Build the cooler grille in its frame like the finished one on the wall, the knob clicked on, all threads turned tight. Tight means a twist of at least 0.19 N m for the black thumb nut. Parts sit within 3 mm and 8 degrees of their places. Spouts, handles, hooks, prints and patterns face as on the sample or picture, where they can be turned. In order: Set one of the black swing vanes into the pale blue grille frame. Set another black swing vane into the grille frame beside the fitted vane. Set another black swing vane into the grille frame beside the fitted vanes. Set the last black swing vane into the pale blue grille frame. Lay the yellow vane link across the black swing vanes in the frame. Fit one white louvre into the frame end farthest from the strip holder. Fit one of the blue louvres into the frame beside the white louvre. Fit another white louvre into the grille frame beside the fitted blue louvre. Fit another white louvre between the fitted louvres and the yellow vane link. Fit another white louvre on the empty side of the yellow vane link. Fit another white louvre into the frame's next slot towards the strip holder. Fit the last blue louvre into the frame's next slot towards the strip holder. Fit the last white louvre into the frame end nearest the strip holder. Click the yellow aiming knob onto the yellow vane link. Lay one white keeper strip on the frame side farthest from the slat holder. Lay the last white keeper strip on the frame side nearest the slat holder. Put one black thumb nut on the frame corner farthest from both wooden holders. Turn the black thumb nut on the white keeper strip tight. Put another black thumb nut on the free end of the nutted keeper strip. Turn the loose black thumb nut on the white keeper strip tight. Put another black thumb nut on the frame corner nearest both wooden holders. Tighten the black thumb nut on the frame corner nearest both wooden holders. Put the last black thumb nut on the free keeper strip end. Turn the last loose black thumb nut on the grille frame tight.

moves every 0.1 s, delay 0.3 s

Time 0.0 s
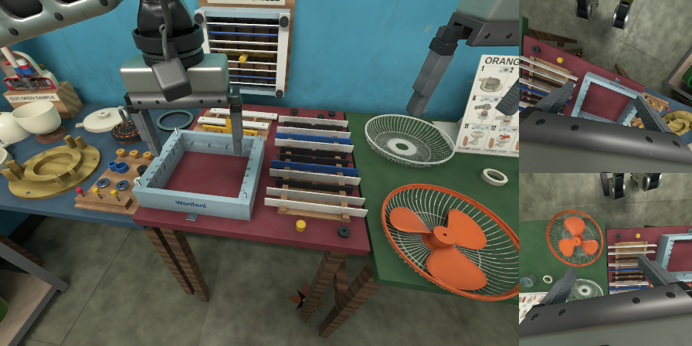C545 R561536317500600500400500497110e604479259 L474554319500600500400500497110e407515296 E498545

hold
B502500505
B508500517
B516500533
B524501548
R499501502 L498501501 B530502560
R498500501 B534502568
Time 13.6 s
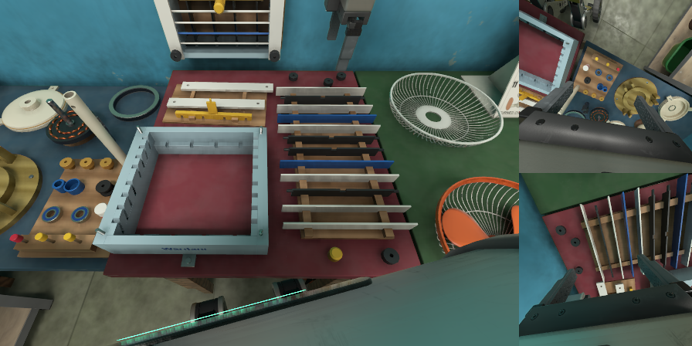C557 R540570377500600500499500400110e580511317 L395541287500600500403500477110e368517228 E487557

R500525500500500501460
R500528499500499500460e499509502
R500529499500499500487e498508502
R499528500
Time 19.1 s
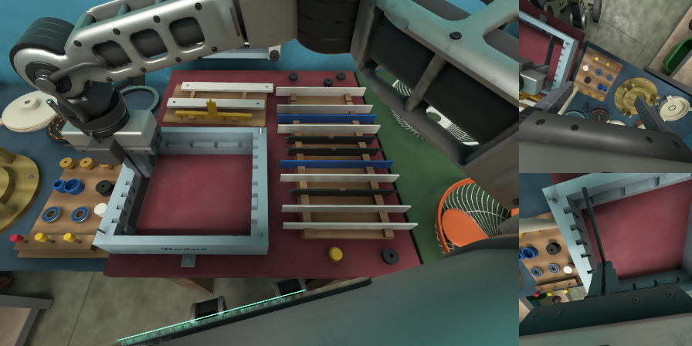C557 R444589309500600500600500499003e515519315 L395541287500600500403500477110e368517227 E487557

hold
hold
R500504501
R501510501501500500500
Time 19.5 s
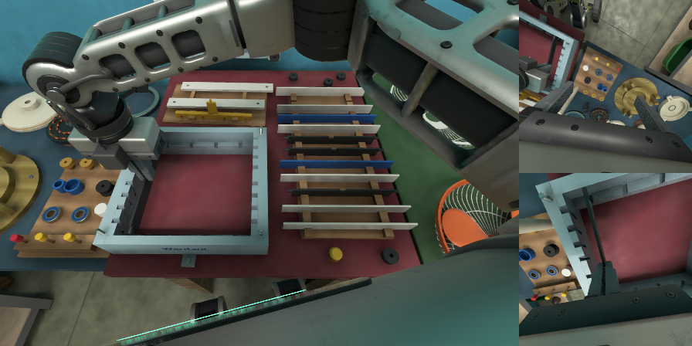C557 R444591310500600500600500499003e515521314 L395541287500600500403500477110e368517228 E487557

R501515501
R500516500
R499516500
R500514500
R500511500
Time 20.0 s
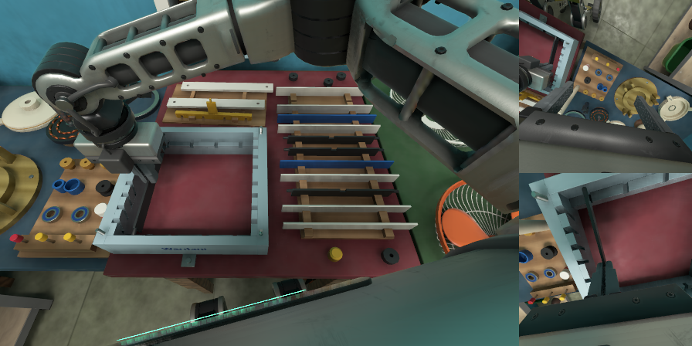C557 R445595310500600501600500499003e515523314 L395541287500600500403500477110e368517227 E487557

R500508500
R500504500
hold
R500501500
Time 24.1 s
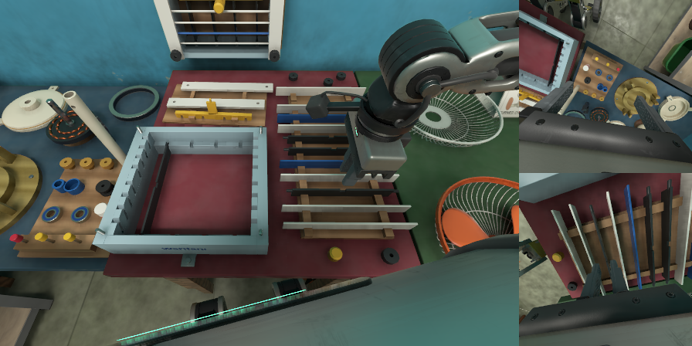C557 R537588307499600500503500600018e607518297 L395541287500600500403500477110e368517228 E487557

hold
hold
hold
R500505500
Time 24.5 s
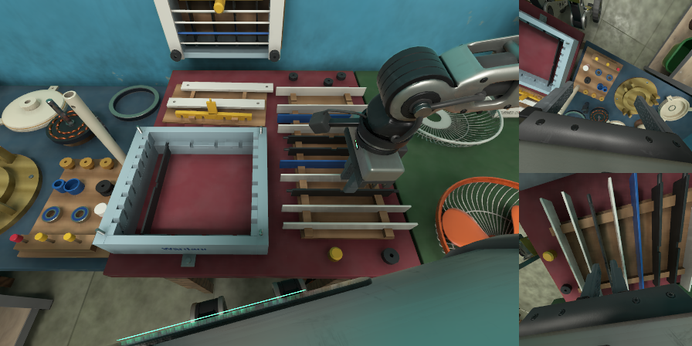C557 R539594306500600500501500600018e609521296 L395541287500600500403500477110e368517228 E487557

R500511500
R500517500
R500520500
R500517500
R500511500500500499482e496501506
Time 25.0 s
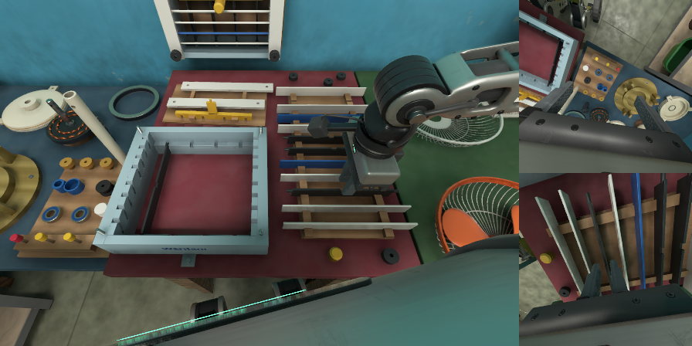C557 R539597306499600500501500600018e608522296 L395541287500600500403500477110e368517228 E487557

R500505500
R499501500500500500500
R500501500
hold
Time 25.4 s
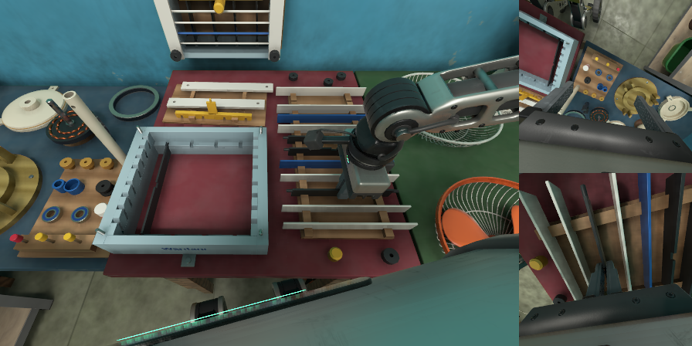C557 R539603306500600500501500600003e607524298 L395541287500600500403500477110e368517228 E487557

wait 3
R500494500
R500484500
R498470500500499500500
R496459500500497500500
R486457500500492500500
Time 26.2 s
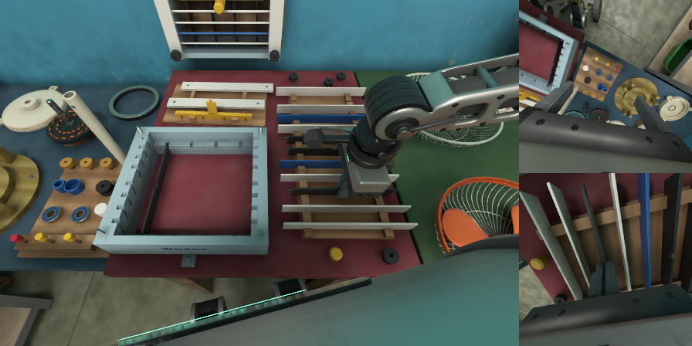C557 R539601306500600500501500600003e607524298 L395541287500600500403500477110e368517227 E487557

R476462501500487500500e481479518
R469476501499483500500e470482526
R467489502499482500500e467487527
R466497501500481500500
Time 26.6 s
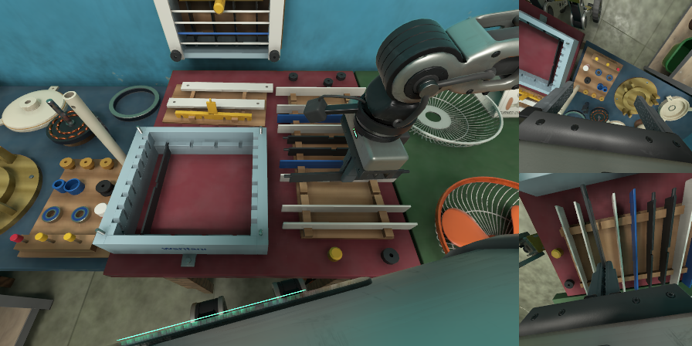C557 R535585306500600501493499600003e607519298 L395541287500600500403500477110e368517228 E487557

R466499501500481500500
R465500501500481501500
R466501502500481501500
R466500502500481500500
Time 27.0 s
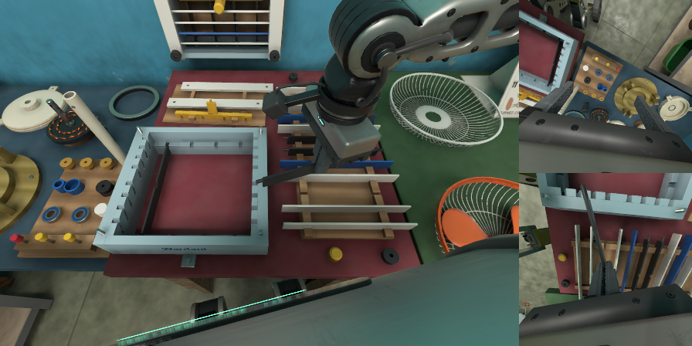C557 R521580307501600500466500594003e593512309 L395541287500600500403500477110e368517228 E487557

R466500501500481500500
R466500501500481501500e466498511
R466500502500481501500e467498509
R466500502501481500500e464498507
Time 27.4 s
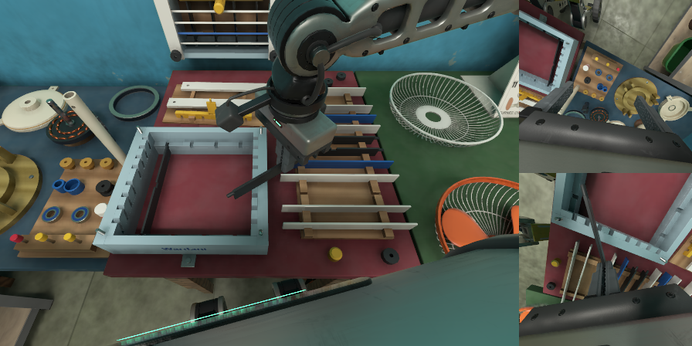C557 R506580308501600500441501581003e578512317 L395541287500600500403500477110e368517227 E487557

R466500501500481500500
R466499501500481500500
R466500502500481501500
R466500502500481501500
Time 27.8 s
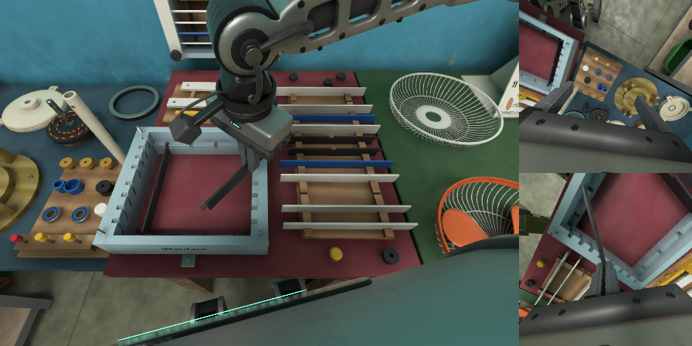C557 R492580308501600500421500561003e563511322 L395541287500600500403500477110e368517227 E487557

R466500501500481500500
R466500501500481500500
R466501501500481501500
R467503502500481501500
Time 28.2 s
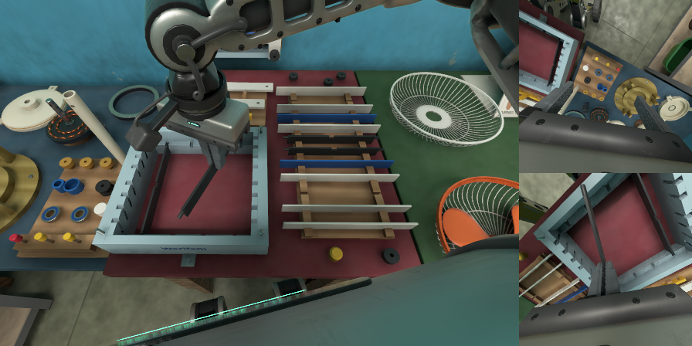C557 R477580309500600500407500537003e549512323 L395541287500600500403500477110e368517228 E487557

R470507502501482500500
R479515501501488500500
R489522500500494501500
R496521501500498501500
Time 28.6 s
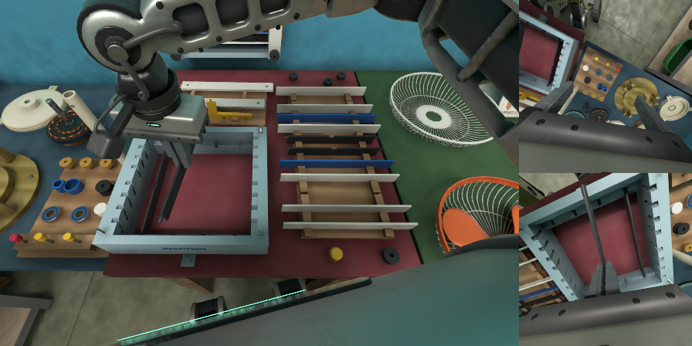C557 R463581310500600499400500509003e535515322 L395541287500600500403500477110e368517228 E487557

R499517500500499500500
R500511500
R500507500
hold
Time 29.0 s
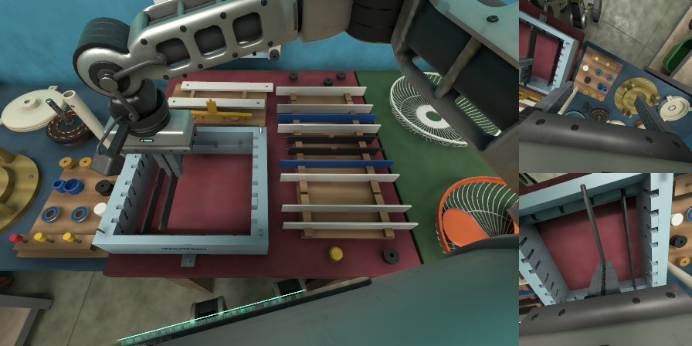C557 R458589310500600500400500501003e529520320 L395541287500600500403500477110e368517228 E487557

hold
hold
R500503500
R500508500
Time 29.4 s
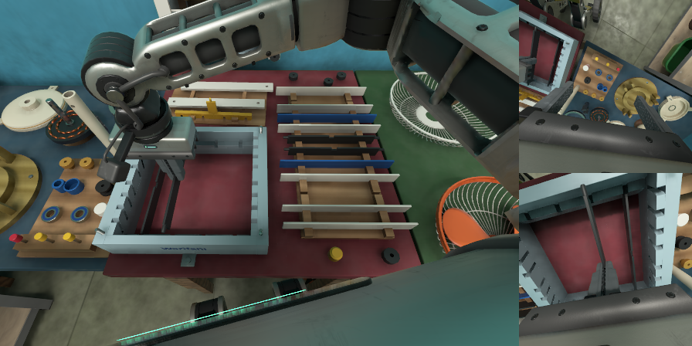C557 R458591310500600500400500500003e528522320 L395541287500600500403500477110e368517228 E487557

R500512500
R500514500
R500515500
R500515500
R500513500
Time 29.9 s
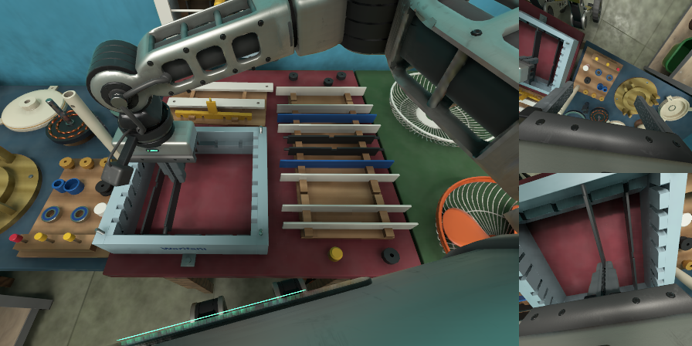C557 R458594310500600500400500500003e528523320 L395541287500600500403500477110e368517228 E487557

R500511500
R500508500
R500506500
R500504500
